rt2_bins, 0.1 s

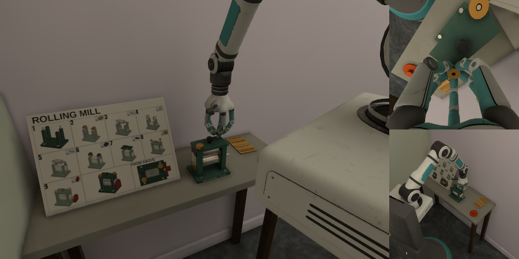R 583 -153 961, 0 0 -100, 91 -42 0, 20, tips 0 -19 146, 17 -6 146, 10 14 146, -11 14 146, -18 -6 146. Base. Camera 45 405 1364, 68 -57 -46, -64 -77 0

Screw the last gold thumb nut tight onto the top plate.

0 128 128 126 128 128 128 247 128 128 128 128 128 128 128 128 128 128 128 128 128 128 128 128 128 128
